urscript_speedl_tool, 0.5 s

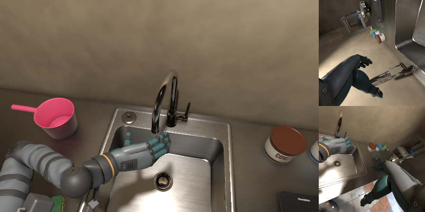R -10 428 50, 0 100 0, 81 0 59, 96, tips 15 -12 123, 21 106 124, 4 106 125, -13 107 122, -28 104 102. L -27 541 324, 19 34 92, -98 0 20, 93, tips 15 8 124, 21 -99 126, 4 -102 126, -13 -100 122, -28 -100 105. Camera 1724, 1 77 64, 100 -2 0

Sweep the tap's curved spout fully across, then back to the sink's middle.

speedl(in_tool([0.000, 0.001, 0.000, 0.00, 0.00, 0.00]), a=5) # right
rq_move(0) # right
set_thumb([0.000, 0.000, 0.000]) # right
set_index([0.000, 0.000, 0.000]) # right
set_middle([0.000, 0.000, 0.000]) # right
set_ring([0.000, 0.000, 0.000]) # right
set_little([0.000, 0.000, 0.000]) # right
speedl(in_tool([-0.001, 0.000, -0.018, 0.00, 0.00, 0.00]), a=5) # left
rq_move(0) # left
set_thumb([0.000, 0.002, -0.001]) # left
set_index([0.000, -0.008, -0.002]) # left
set_middle([0.000, 0.000, 0.000]) # left
set_ring([0.000, -0.002, 0.000]) # left
set_little([-0.001, -0.002, -0.001]) # left
